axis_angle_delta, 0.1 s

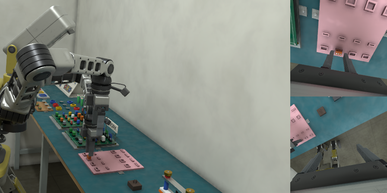R 321 -243 284, 0 0 -100, 0 -100 0, 110. L 349 75 48, 0 0 -100, 23 -97 0, 31. Base. Camera 133 -1406 695, 28 93 -24, 96 -26 12

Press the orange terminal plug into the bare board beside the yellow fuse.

right position: 0.0 0.0 0.0
left position: 0.0 0.1 -1.1; rotation: 0.92 -0.38 0.04 0.1
base: 0.0 0.0 0.0
